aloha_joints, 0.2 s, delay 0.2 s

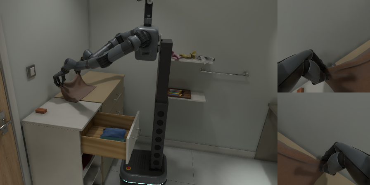R joints 60 45 -86 76 37 -46 80, 701 -184 1076, 0 1 -100, 99 -14 0, 1, tips 16 36 125, 24 53 125, 6 54 126, -13 48 121. L joints 52 34 -66 65 36 -46 54, 731 154 1079, 0 0 -100, -100 3 0, 2, tips 17 -31 125, 24 -50 125, 6 -51 126, -13 -47 121. Torso joints 945. Base. Camera -31 1776 1735, 6 -92 -38, -99 -9 5
[0.916, 0.592, -1.153, 1.129, 0.625, -0.806, 0.943, 0.02, 0.017, -0.031, 0.125, 0.024, -0.050, 0.125, 0.006, -0.051, 0.126, -0.013, -0.047, 0.121, 1.053, 0.789, -1.506, 1.334, 0.638, -0.798, 1.400, 0.01, 0.016, 0.036, 0.125, 0.024, 0.053, 0.125, 0.006, 0.054, 0.126, -0.013, 0.048, 0.121, 0.945, 0.000, 0.000, 0.000]

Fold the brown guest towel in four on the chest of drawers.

[0.912, 0.590, -1.155, 1.124, 0.616, -0.796, 0.944, 0.00, 0.019, -0.057, 0.116, 0.023, -0.036, 0.119, 0.006, -0.043, 0.122, -0.012, -0.047, 0.121, 1.047, 0.794, -1.505, 1.344, 0.618, -0.800, 1.414, 0.00, 0.019, 0.062, 0.115, 0.023, 0.038, 0.120, 0.006, 0.044, 0.121, -0.013, 0.048, 0.121, 0.945, 0.000, 0.000, 0.000]
